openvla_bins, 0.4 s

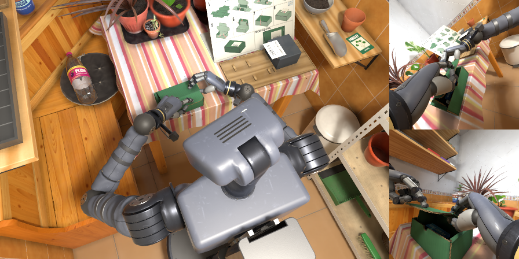R -12 -171 1218, -89 28 36, -43 -78 -46, 3, tips 18 36 124, 21 53 124, 4 55 124, -13 55 122, -28 53 110. L -58 -67 1161, 19 16 97, -54 84 -3, 0, tips 33 -78 95, 30 -112 120, 5 -41 64, -10 -37 59, -22 -38 55. Base. Camera 1880, 0 -43 -90

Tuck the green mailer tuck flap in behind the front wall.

128 128 127 128 128 128 1 129 129 128 128 128 128 128 128 128 128 129 127 127 128 128 128 128 128 128 128 128 0 128 128 128 128 129 129 128 128 128 128 128 128 128 128 128 128 128 128
